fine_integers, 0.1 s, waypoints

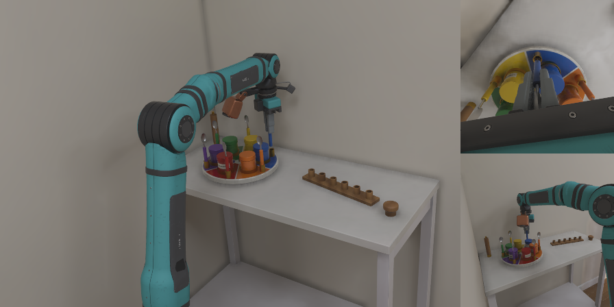R 641 -384 984, 0 0 -100, -95 -32 0, 10. Base. Camera -1040 -204 1690, 91 -2 -42, -7 -99 -11
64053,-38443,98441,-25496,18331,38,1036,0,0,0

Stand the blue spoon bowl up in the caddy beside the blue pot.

64050,-38573,97592,-25470,18375,-14,37,1,-6,0
